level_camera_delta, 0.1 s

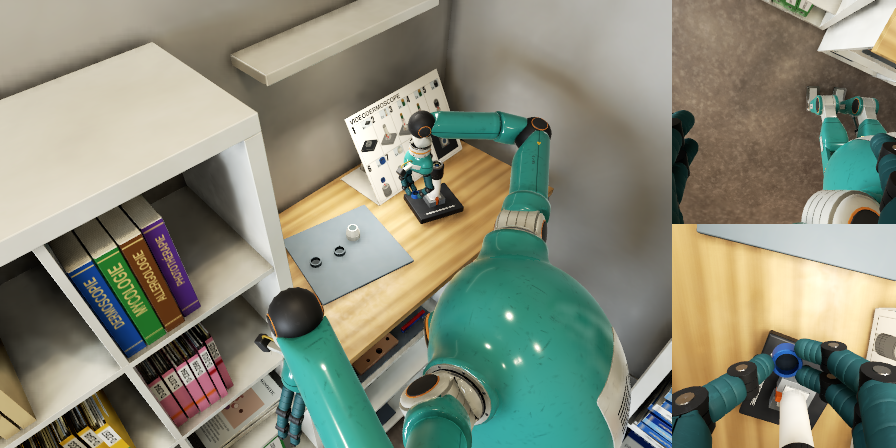R 174 985 1084, -1 100 0, -70 -1 72, 15, tips 0 -16 145, 12 16 147, -12 16 147. L -87 775 369, 0 100 1, 48 -1 88, 126, tips 0 75 145, 12 -74 147, -12 -74 147. Base. Camera 1120, -4 71 70, 100 6 0

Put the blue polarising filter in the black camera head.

R505464530500500500485t500509496i500494498m500492497 L500500500 B500500500
